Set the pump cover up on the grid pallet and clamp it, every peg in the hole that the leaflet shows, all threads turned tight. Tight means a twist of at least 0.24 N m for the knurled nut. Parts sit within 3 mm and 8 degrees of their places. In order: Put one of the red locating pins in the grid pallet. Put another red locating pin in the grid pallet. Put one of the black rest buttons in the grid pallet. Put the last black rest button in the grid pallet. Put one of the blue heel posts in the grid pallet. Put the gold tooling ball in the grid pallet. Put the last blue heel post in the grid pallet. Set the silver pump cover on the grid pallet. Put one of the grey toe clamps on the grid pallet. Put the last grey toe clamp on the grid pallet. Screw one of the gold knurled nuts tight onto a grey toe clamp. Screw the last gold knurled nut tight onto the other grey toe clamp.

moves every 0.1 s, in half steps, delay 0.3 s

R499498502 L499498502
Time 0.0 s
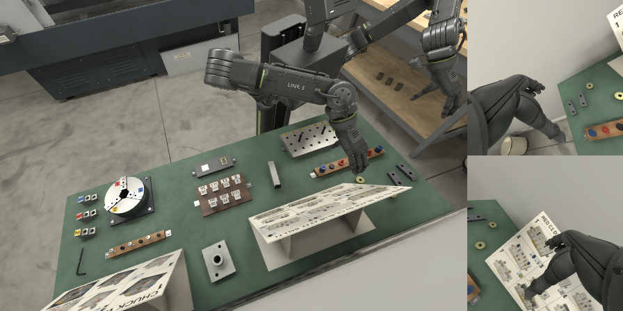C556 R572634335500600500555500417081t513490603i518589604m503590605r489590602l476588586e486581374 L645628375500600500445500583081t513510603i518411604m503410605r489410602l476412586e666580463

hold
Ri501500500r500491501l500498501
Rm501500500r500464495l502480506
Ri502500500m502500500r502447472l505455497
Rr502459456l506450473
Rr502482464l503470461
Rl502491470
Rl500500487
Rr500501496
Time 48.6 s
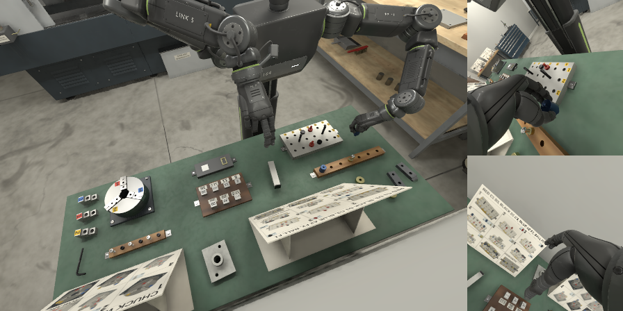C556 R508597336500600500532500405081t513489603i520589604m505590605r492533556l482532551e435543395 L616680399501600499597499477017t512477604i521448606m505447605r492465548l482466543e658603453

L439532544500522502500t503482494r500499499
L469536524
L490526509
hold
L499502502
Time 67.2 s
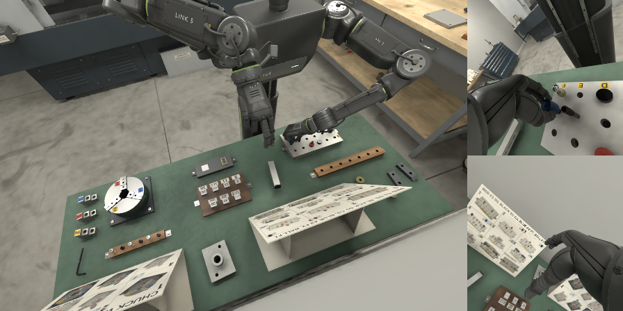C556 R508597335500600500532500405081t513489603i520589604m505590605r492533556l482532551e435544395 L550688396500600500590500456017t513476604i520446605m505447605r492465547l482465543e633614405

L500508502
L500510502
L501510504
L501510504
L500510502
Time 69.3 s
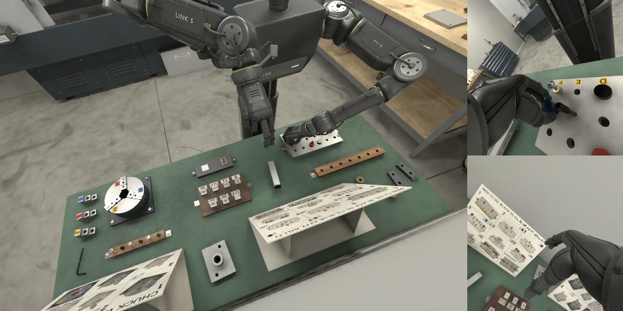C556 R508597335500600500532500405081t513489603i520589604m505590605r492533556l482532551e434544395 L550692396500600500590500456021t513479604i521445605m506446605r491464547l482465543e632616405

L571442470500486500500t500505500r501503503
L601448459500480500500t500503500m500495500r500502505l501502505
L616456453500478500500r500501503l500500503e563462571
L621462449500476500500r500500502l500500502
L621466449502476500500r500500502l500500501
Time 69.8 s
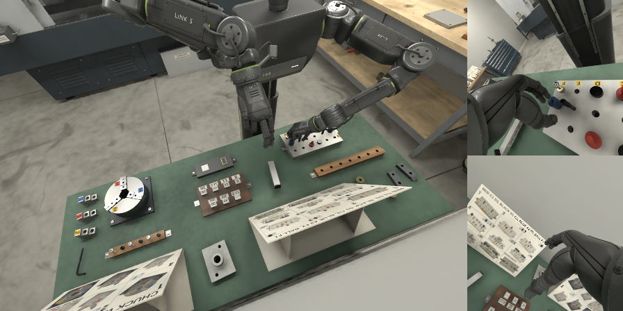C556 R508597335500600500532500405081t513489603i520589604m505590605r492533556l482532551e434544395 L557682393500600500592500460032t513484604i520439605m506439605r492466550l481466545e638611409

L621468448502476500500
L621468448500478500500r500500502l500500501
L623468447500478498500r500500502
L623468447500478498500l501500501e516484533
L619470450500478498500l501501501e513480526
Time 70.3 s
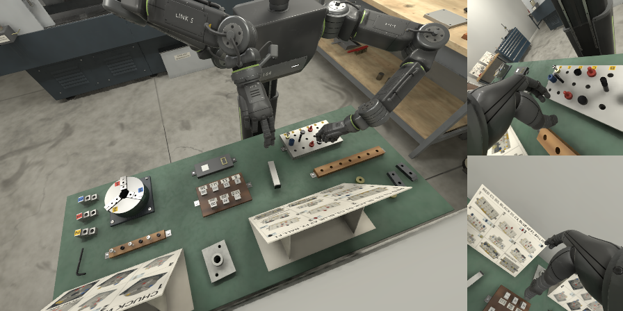C556 R508597335500600500532500405081t513489603i520589604m505590605r492533556l482532551e434544395 L583674381499600500597501477034t513484604i520438605m506437605r492466553l482467548e650605424

L610472454500478498500
L588478464500482498500
L562482474500488498500
L534490486
hold
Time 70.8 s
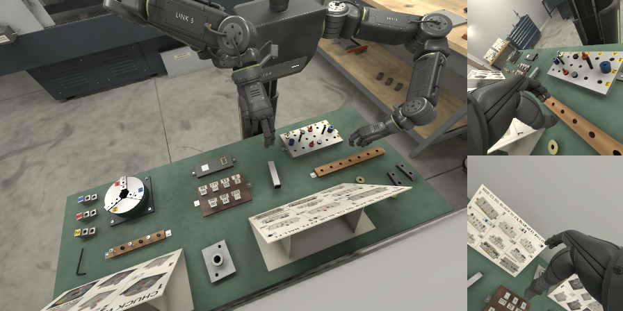C556 R508597335500600500532500405081t513489603i520589604m505590605r492533556l482532551e434544395 L609667370500600500600500493034t513484604i520438605m506437605r492466555l482467550e653601432

hold
hold
hold
hold
hold
hold
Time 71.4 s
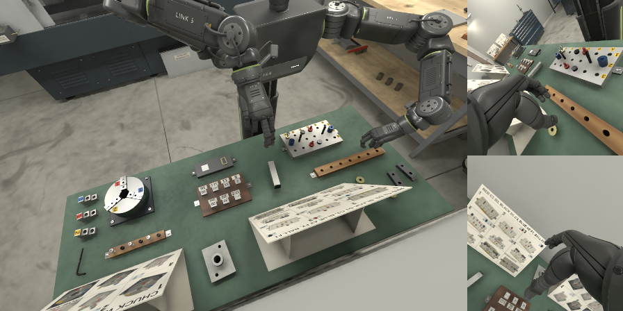C556 R508597335500600500532500405081t513489603i520589604m505590605r492533556l482532551e434544395 L615666368500600500600500497034t513484604i520438605m506437605r492466555l482467550e654601433

hold
R496498499
R477494483497506497500
R441488453492514492500
R394488419485526487500
R341500391482536484500 L496498501
R295530378482546484500
R267576380486550487500
R264632393494550491500e428664501
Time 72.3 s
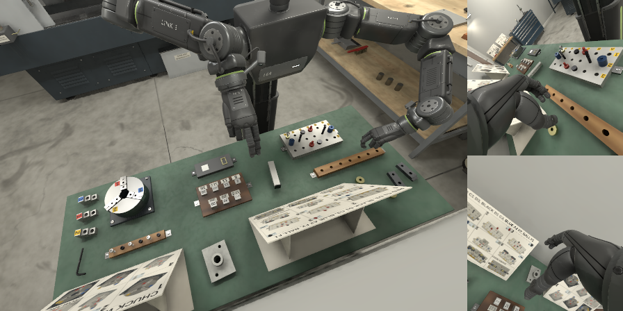C556 R497595326505600495522494403081t513489603i520589604m505590605r492533556l482532551e429548396 L615666368500600500600500497034t513484604i520438605m506437605r492466555l482467550e654601433

R290686416501546498500e450676490
R335726440510538506500e474680480 Le498500499
R392742463517526512500e499668469
R444732481520514516500e518656465
R486698493518504516500e529634466
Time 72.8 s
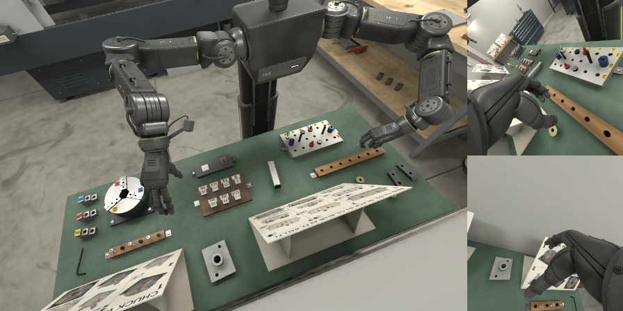C556 R450619301511598487487488402081t513489603i520589604m505590605r492533556l482532551e412580397 L614666367500600500600500497034t513484604i520438605m506437605r492466555l482467550e654601433

R508652498514500513500e530602472
R513596503509498510500
R509546504
hold
hold
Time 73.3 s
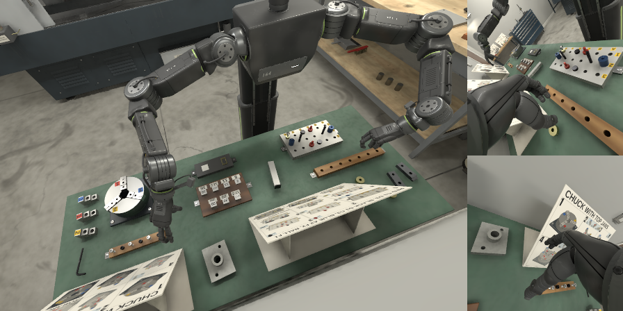C556 R440664297501600500480500402081t513489603i520589604m505590605r492533556l482532551e416612391 L614666367500600500600500497034t513484604i520438605m506437605r492466555l482467550e654601433

hold
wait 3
R501496504
R501496506
hold
R501498504
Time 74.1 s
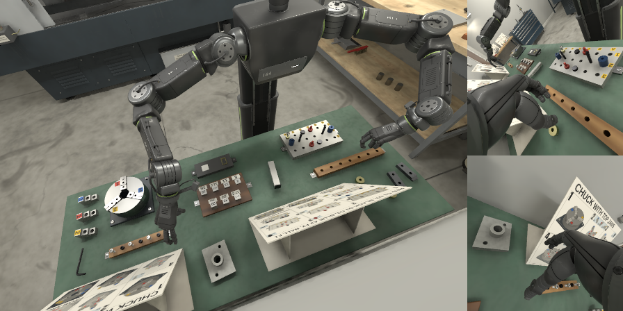C556 R441666297500600500481500402081t513489603i520589604m505590605r492533556l482532551e416614390 L614666367500600500600500497034t513484604i520438605m506437605r492466555l482467550e654601433

hold
hold
R513506493t500505501i500492501m500494500
R528516481t500511501m500489500
R554530460t500508501i500494500m500495500
R575544444t500505500i500496500m500495500
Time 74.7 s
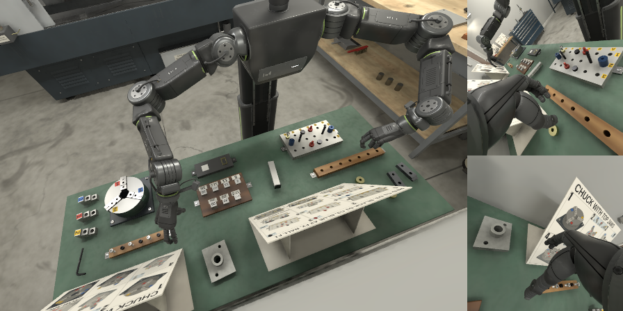C556 R441666297500600500481500402081t513491604i520586605m505588605r492533556l482532551e416614390 L614666367500600500600500497034t513484604i520438605m506437605r492466555l482467550e654601433

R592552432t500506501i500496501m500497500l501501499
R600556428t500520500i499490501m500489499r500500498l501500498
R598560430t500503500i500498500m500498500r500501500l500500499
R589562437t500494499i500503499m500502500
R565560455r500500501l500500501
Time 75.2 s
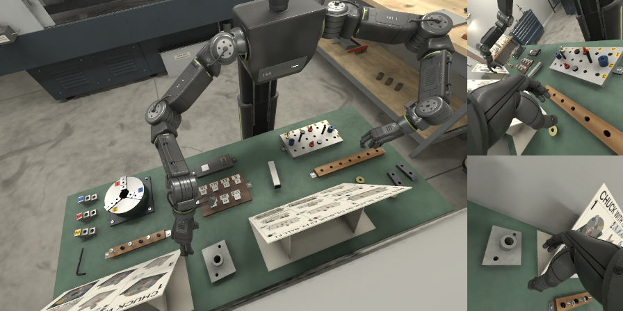C556 R454674287500600501481501402063t513503605i520577606m505579605r492534555l482533550e427627381 L614666367500600500600500497034t513484604i520438605m506437605r492466555l482467550e654601433

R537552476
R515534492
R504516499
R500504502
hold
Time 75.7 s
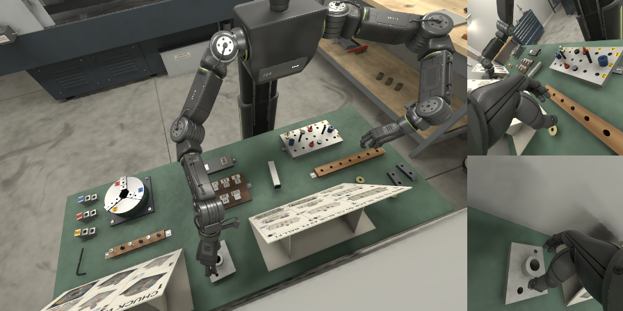C556 R469687276500600501481501402065t513501604i520578605m505578605r492534556l482533550e447636370 L615666367500600500600500497034t513484604i520438605m506437605r492466555l482467550e654600433

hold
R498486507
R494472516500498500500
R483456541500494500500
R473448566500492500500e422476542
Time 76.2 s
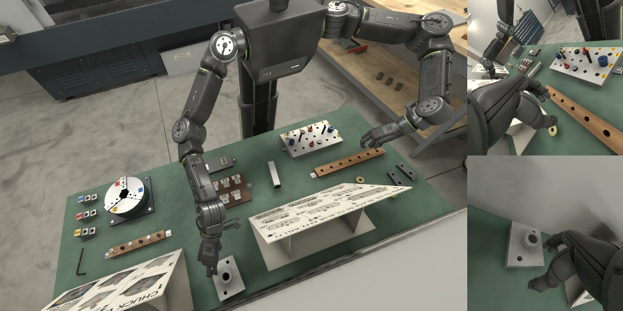C556 R469688276500600500481500402065t513501604i520578605m505578605r492534556l482533550e449637370 L614666367500600500600500497034t513484604i520438605m506437605r492466555l482467550e654601433

R463444585500488500500
R458446597500488498500
R457448603502486500500
R458448605502486500500
R461448600502486500500
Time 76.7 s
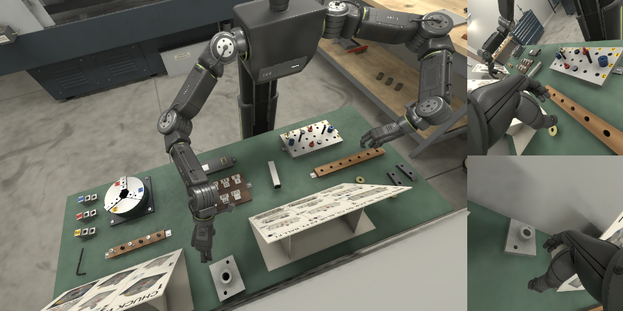C556 R465679287500600499486499401065t513500604i520578605m505578605r492534556l482533550e436633377 L614666367500600500600500497034t513484604i520438605m506437605r492466555l482467550e654600433

R464452595504488499500
R474462577504490499500
R481472556
R489484531
R494492516502498500500
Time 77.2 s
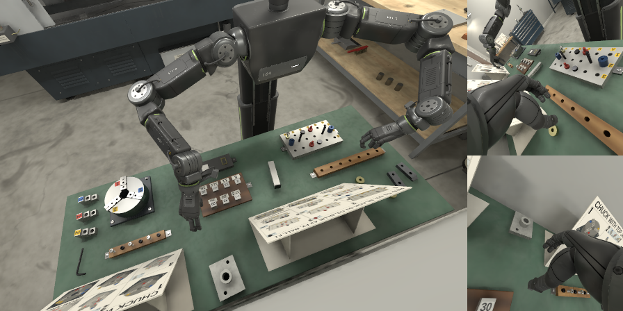C556 R456668308500600499495499400065t513500604i520578605m505578605r492534556l482533550e415614392 L614666367500600500600500497034t513484604i520438605m506437605r492466555l482467550e654600433

hold
hold
hold
hold
hold
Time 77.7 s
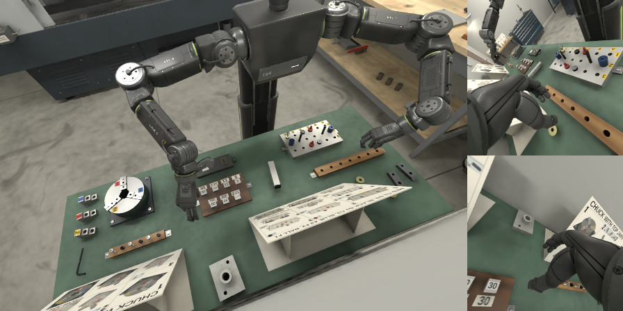C556 R454666313500600500497500400065t513500604i520578605m505578605r492534556l482533550e411599395 L614666367500600500600500497034t513484604i520438605m506437605r492466555l482467550e654600433

hold
R499498502
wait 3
B500499499
B502494492
B504485480
B506474466
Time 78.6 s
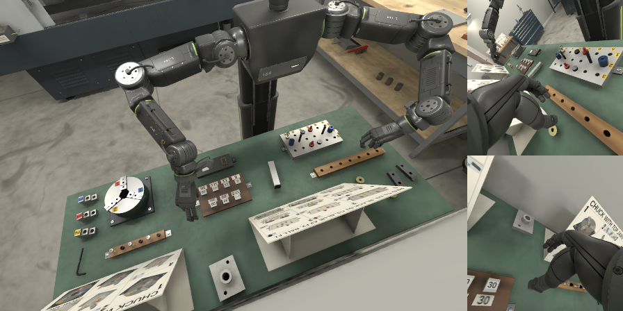C556 R454666313500600500497500400065t513500604i520578605m505578605r492534556l482533550e411599395 L614666367500600500600500497034t513484604i520438605m506437605r492466555l482467550e654600433

B509463453
B511454441
B511448433
B511444429
B512443427
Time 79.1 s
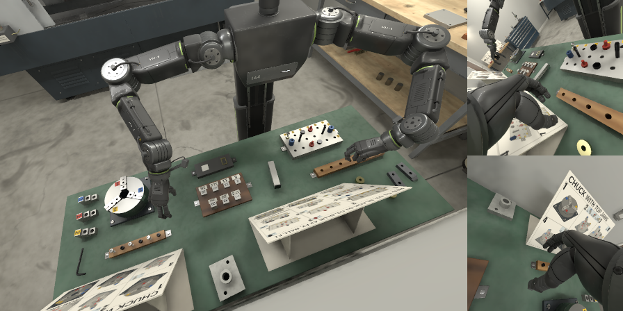C556 R426665316500600500486500401065t513500604i520578605m505578605r492534556l482533550e397599401 L592666351500600500599500485034t513484604i520438605m506437605r492466555l482467550e641600415

B511445428
B510448433
B510454441
B509462450
B507471462
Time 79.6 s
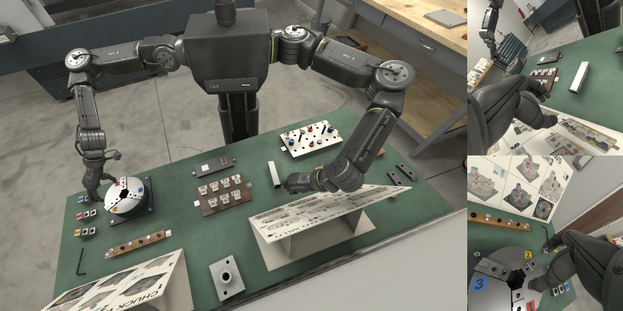C556 R363666334500600500460500408065t513500604i520578605m505578605r492534556l482533550e359599423 L533666324500600500591500460034t513484604i520438605m506437605r492466555l482467550e599600373

B504482477
hold
hold
hold
hold
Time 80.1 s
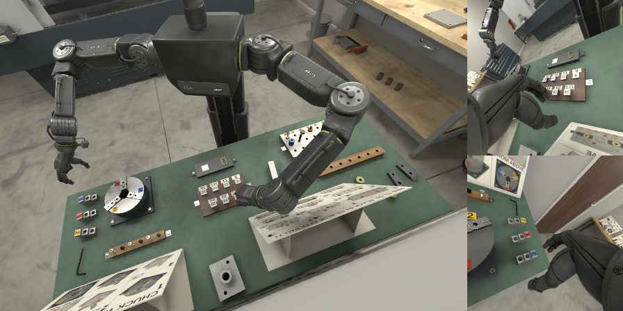C556 R332666351501600500447500415065t513500604i520578605m505578605r492534556l482533550e338599443 L498666316501600500585499447034t513484604i520438605m506437605r492466555l482467550e567600353

hold
hold
hold
hold
hold
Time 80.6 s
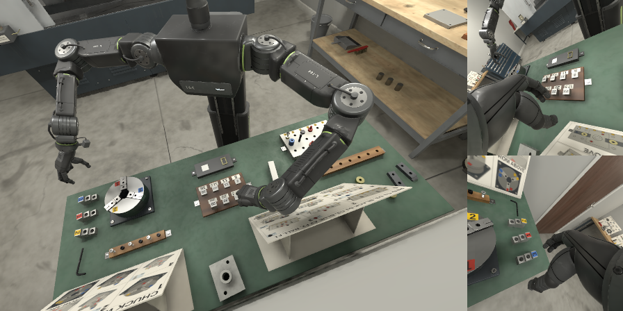C556 R333666350500600500447500415065t513500604i520578605m505578605r492534556l482533550e338599443 L500666316500600500585500447034t513484604i520438605m506437605r492466555l482467550e566600353

hold
hold
hold
L490502494500486500500t500503500i499496500m500497500
L477506483500470500500t500509500i499491500m500491500
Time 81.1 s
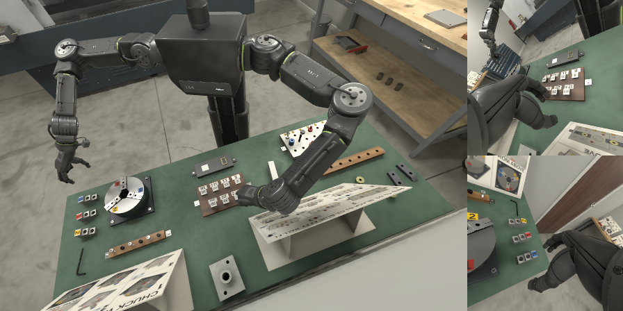C556 R334666350500600500447500415065t513500604i520578605m505578605r492534556l482533550e338599443 L500666316500600500585500447034t513484604i520438605m506437605r492466555l482467550e566600353

L464512472500450500500t500514500i500486500m500487500
L454516462500438500500t500512500i500488500m500488500
L448518457498430500500e482496486
L448518455498426500500
L451518452498426500500
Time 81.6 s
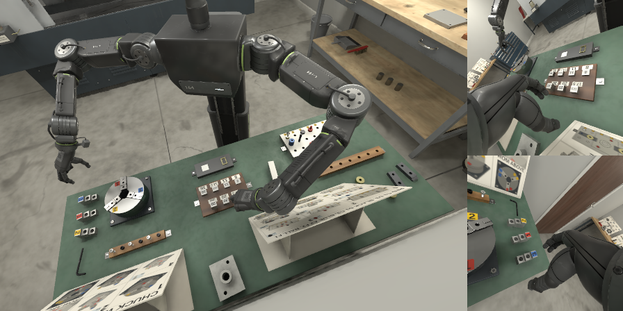C556 R333666351500600500447500415065t513500604i520578605m505578605r492534556l482533550e338599443 L495667313501600500594499465056t512495605i520426606m506426606r492466555l482467550e565601352

L453518450499426502500
L456518447499426502500
L457518445499426502500e446468466
L463518443498426500500e440468465
L467518440498428500500e440482467
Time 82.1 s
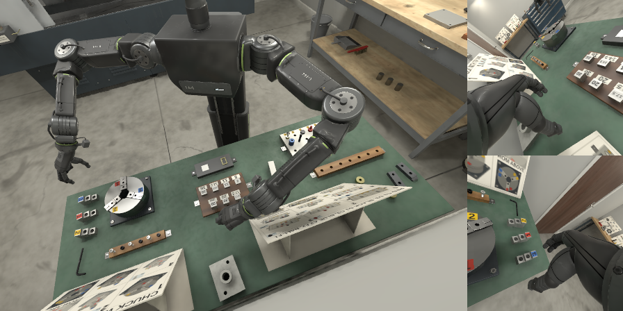C556 R333666351500600500447500415065t513500604i520578605m505578605r492534556l482533550e338599443 L483672301501600501597499524065t512499604i520422605m506422605r492466555l482467550e559599347

Re500504500 L472518437498428500500e442500473
L480518435496426501500
L487518431496426501500
L495518429496424501500
L501520430498424499500
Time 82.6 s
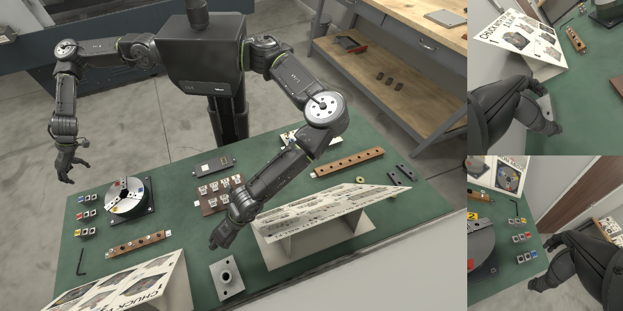C556 R333666351500600500447500415065t513500604i520578605m505578605r492534556l482533550e338599443 L476676289501600502574498567065t512499604i520422605m506422605r492466555l482467550e549596342

L506522431498426499500e432534484
L506528433498426499500
L506532439498428499500
L504538458498442499500
L504538476498460499500
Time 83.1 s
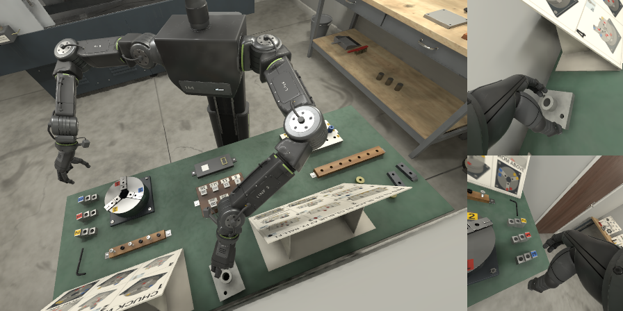C556 R333666350500600500447500415065t513500604i520578605m505578605r492534556l482533550e338599443 L475681274500600501528499596065t512499604i520422605m506422605r492466555l482467550e537602338

L504526491
hold
hold
hold
hold
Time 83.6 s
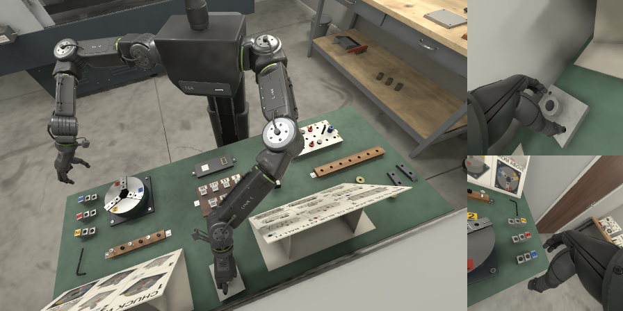C556 R333666350500600500447500415065t513500604i520578605m505578605r492534556l482533550e338599443 L475688266500600501495499600065t512499604i520422605m506422605r492466555l482467550e524610337

hold
hold
hold
L504498501
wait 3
L507504494t500497500i500502500m500503500
L509510487t500495500i500505500m500505500
L509520487t500495500
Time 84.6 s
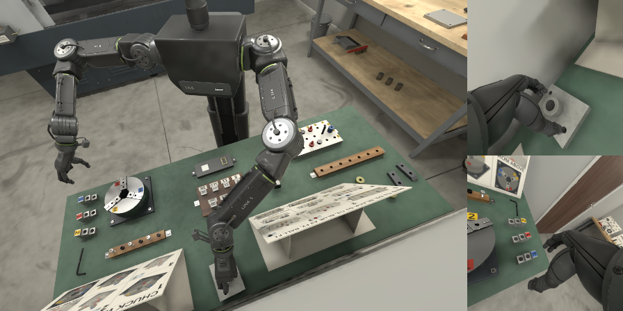C556 R333666350500600500447500415065t513500604i520578605m505578605r492534556l482533550e338599443 L476688266501600501494499600065t512499604i520422605m506422605r492466555l482467550e523610337

L506528492t500495500i500505500m500505500
L504532499t500495500i500505500m500505500
L502528501t500496500i500505500m500505500
L501520504t500496500i500505500m500505500
Lt500496500i500505500m500505500
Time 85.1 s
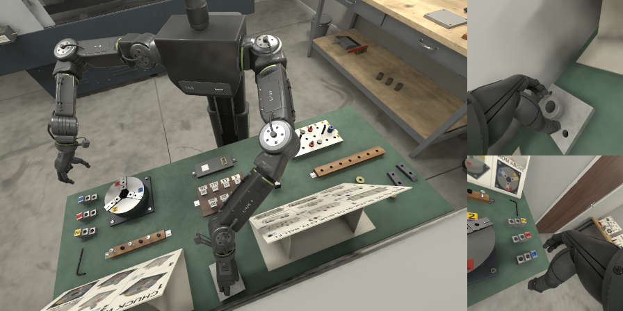C556 R333666350500600500447500415065t513500604i520578605m505578605r492534556l482533550e338599443 L477691264500600501494499600054t513494604i520427605m506427606r492466555l482467550e521613338

Lt500496500i500505500m500505500
Lt500496500i500505500m500506500
Lt500496500i500502500m500506500
Lt500496500i500499500m500500499
L503498503t500499500i500501500m500502499
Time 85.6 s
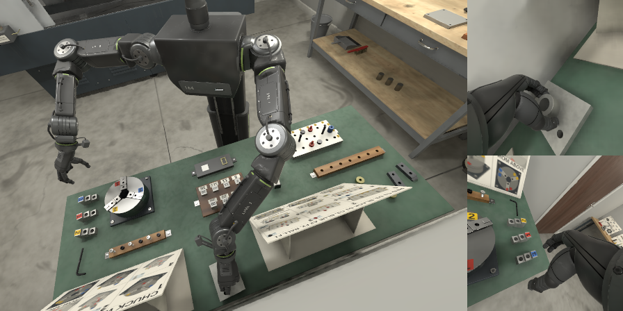C556 R333666350500600500447500415065t513500604i520578605m505578605r492534556l482533550e338599443 L477695263501600501494499600040t513488604i520435605m506435606r492466555l482467550e519616338

Lt501489498i500507499m499508498r500500499l500500499
Lt502478494i499513497m499514496r500500497l500500498
L502496501t502471491i498516496m499516494l501500498
L502484501l501500498
L501470506500504500500t502471490i498515496m500516494r500500498l501499498e511476495
L498456525498524500500r500500498e541460492
L492450551498548500500m500516495r500500498l500500498e569448495
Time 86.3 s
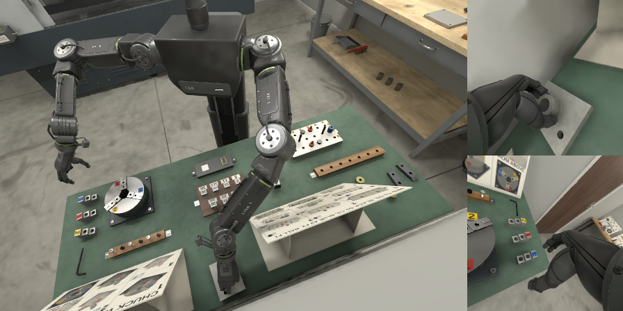C556 R333666350500600500447500415065t513500604i520578605m505578605r492534556l482533550e338599443 L477696263501600501494499600032t513483604i520439605m504438605r492466553l482467548e519616338

L489452573500566502500
L486458584502574501500r500500498l500500498
L484466586502576501500
L483470589500576502500e553464507
L487472588500576502500m501516494r500499499l500499499e541456506
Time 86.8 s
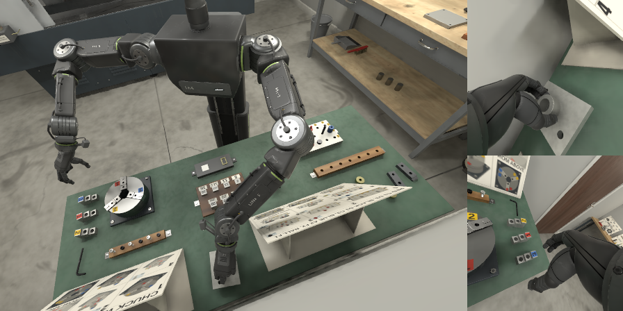C556 R333666350500600500447500415065t513500604i520578605m505578605r492534556l482533550e338598443 L475688272501600500522500597032t513483604i520439605m504439605r492467550l482467545e530608337

L491474591500576500500e539462509
Re500506500 L498472591500576500500e538468511
L502474592500576502500e538470511
L506474591502576501500r500499499l500499499e536484514
L509472588500576502500
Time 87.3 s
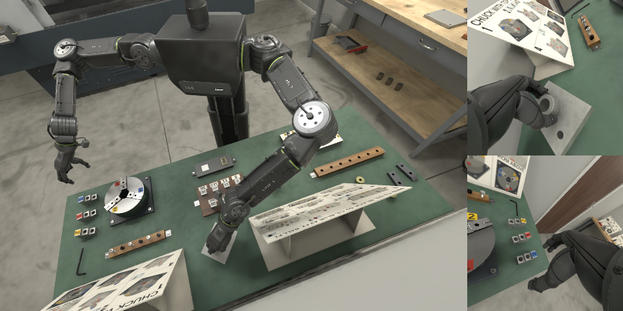C556 R333666350500600500447500415065t513500604i520578605m505578605r492534556l482533550e338599443 L472682290501600500571499570032t513483604i520439605m505439605r492466548l482466543e542600340

L514472589500576502500
L518472588500576502500
L523474587500576502500r499499499
L525474586502576501500
L527474586502578500500e524510515
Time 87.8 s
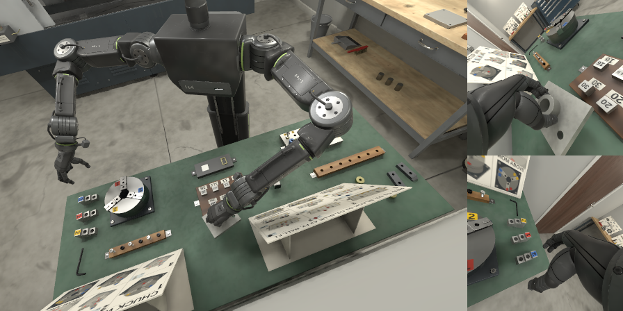C556 R333666350500600500447500415065t513500604i520578605m505578605r492534556l482533550e338599443 L474677311501600499599499516032t513483604i520439605m505439605r492465547l482465543e555599345

L529474585502578500500e519502512
L531474585502576500500e515498509
L535474582502576501500e510500508
L537474582502576501500e508500506
L536476580502574500500e505494503
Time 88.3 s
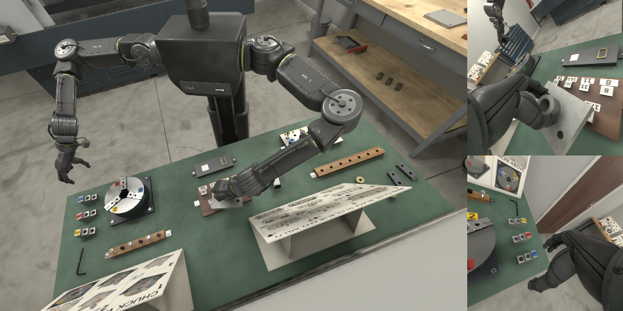C556 R333666350500600500447500415065t513500604i520578605m505578605r492534556l482533550e338599443 L480672329501600499591499460032t513483604i520439605m505439605r491464547l482465542e561601349

L531480568500564500500e502496501
L525484552500548500500e498494499
L515488529502528500500
L508492515502514500500
hold
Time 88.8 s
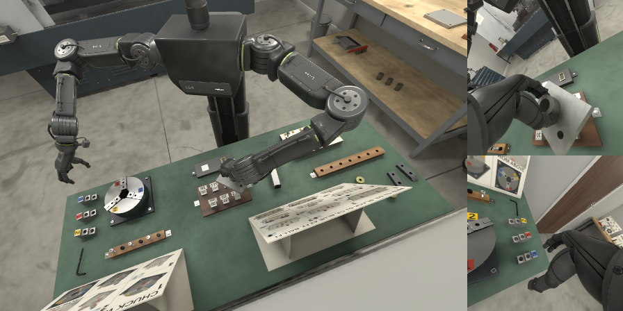C556 R333666350500600500447500415065t513500604i520578605m505578605r492534556l482533550e338599443 L486669344500600499563499423032t513483604i520439605m505439605r491464547l482465542e563600350

hold
hold
hold
hold
B497506503
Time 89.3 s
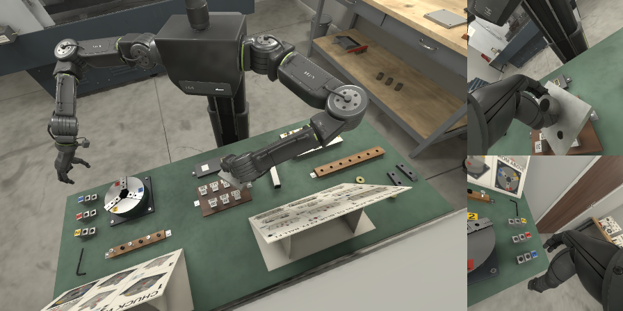C556 R333666350500600500447500415065t513500604i520578605m505578605r492534556l482533550e338599443 L487668346500600500556500417032t513483604i520439605m505439605r491464547l482465542e563600350

B493516509
B488527516
B483537522
B479546527
B476552531
B473556533
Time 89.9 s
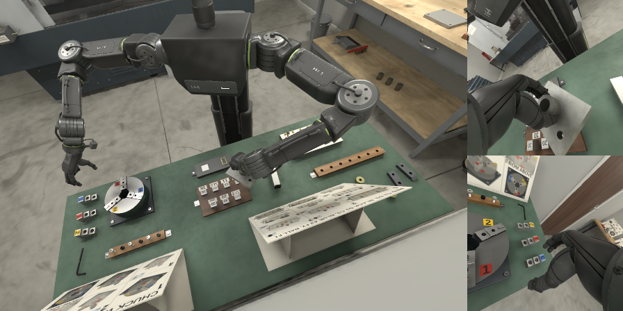C556 R344666348501600500450500413065t513500604i520578605m505578605r492534556l482533550e345599441 L498668349501600500559500419032t513483604i520439605m505439605r491464547l482465542e572600354

B472558534
B472558535
B474556533
B476551530
B480544526
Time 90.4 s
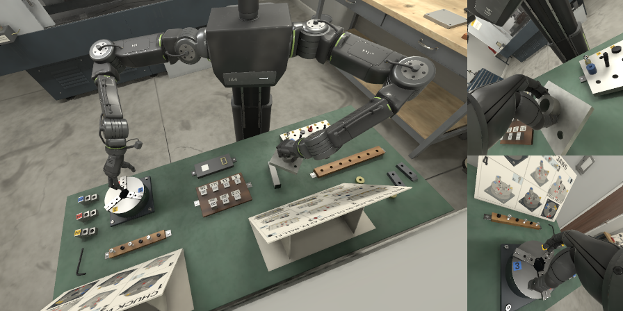C556 R393666342500600500462500407065t513500604i520578605m505578605r492534556l482533550e383599434 L546668363500600500569500428032t513483604i520439605m505439605r491464547l482465542e620600380

B484535521
B488525515
L492496500 B493514509
hold
hold
